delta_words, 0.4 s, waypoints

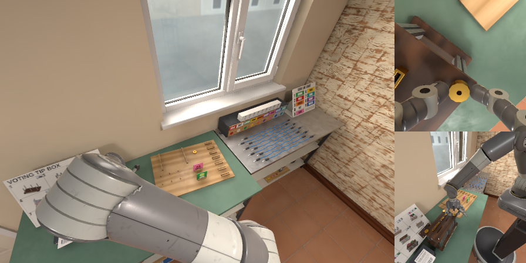R -320 782 331, 4 100 1, 89 -3 -46, 25, tips 0 -26 175, 30 95 176, 0 22 177, -30 100 175. Base. Camera 963, 0 70 71, 100 0 0

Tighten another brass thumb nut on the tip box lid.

R left 1 up 12 tipleft 1 open 1t500500500i500508496m500502500r500507496 B500500500
